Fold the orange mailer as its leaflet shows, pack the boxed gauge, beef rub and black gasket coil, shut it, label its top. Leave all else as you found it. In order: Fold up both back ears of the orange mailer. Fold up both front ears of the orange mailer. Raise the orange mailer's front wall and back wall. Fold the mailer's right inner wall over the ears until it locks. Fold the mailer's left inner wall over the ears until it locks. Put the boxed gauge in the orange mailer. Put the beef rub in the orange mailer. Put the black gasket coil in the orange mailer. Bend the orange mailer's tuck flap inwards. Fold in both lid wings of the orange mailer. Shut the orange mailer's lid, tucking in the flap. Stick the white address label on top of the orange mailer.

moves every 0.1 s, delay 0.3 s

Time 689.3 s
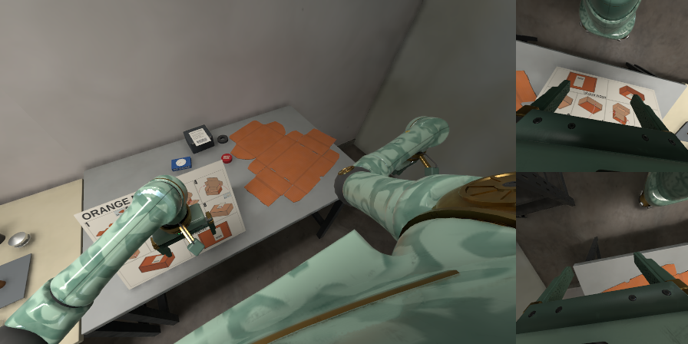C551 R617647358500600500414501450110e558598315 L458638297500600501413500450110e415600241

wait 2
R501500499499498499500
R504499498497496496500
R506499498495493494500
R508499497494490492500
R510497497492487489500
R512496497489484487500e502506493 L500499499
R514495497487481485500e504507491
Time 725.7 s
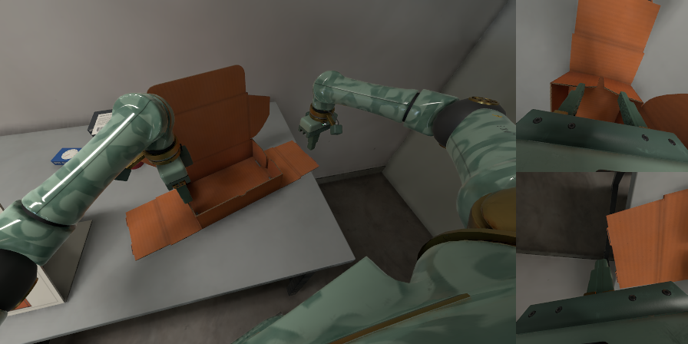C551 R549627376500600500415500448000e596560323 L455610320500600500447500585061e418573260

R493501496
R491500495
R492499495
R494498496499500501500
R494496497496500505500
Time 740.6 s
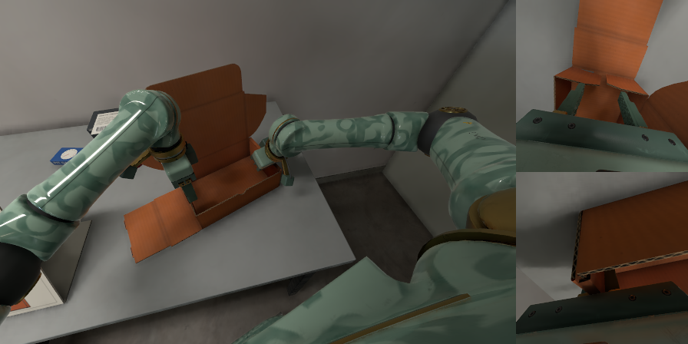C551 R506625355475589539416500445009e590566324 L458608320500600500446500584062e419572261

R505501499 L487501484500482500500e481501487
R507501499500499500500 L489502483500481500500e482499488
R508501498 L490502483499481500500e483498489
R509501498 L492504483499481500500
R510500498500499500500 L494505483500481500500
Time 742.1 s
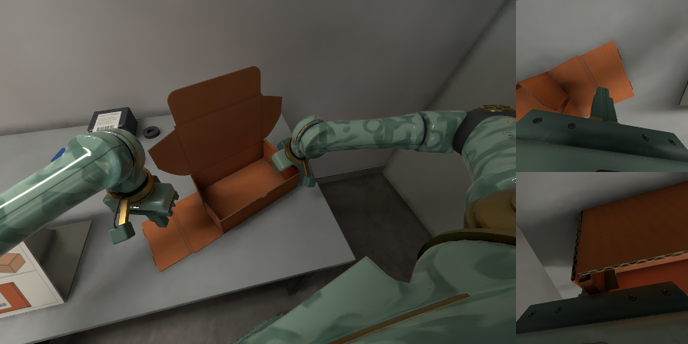C551 R519625353473589537419500442009e602561318 L448612298500600500400500502000e398568247

R507500499499499499500 L493510488500481500500
R506500499 L491510489500482500500
R504501499 L490511489499482500500
R503501499 L489511489500482500500e493506485
R502504499 L486510490500483500500e492507483
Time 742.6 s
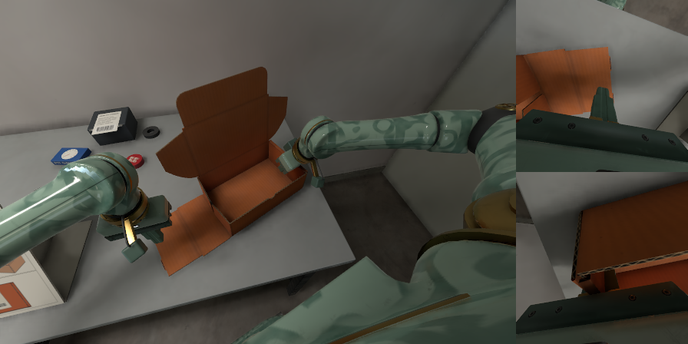C551 R523625353473589537420500440009e606559316 L445618291500600501405500468000e394569241

R501506499 L486509491500484500500
R501506499 L492506494500490500500
hold
hold
hold
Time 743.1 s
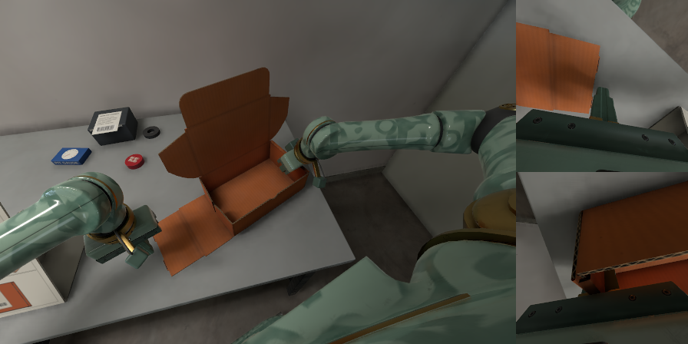C551 R524625353472589537420500440009e606559316 L439623286500600500419500441000e390572234

L498506500499499500500
L497512499
L498514499
L501512501
L503508503
L505504504
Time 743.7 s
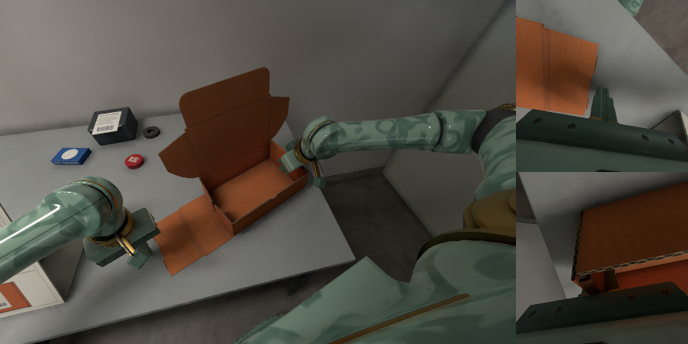C551 R524625353472589537420500440009e606559316 L438626285500600500421500439000e389573232

L508503506
R500506499499500500500 L511503508
L510503508
L508501506501500499500
L506499504504500495500
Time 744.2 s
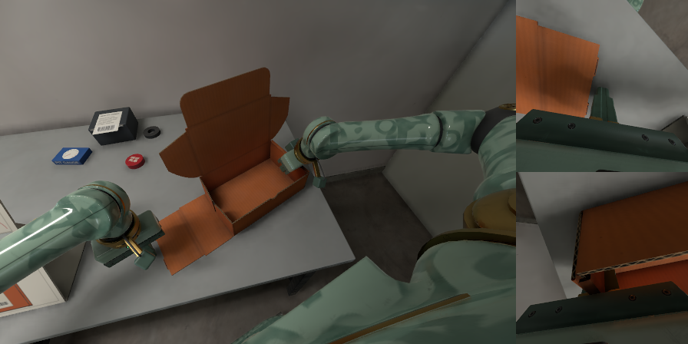C551 R524626353473589537420501440009e606559316 L439629287500600500421500439000e391575233

L504496503508500490500
L505494503510500486500
L505492502511500484500
L504491502512501483500
L504491502512500484500e495512465
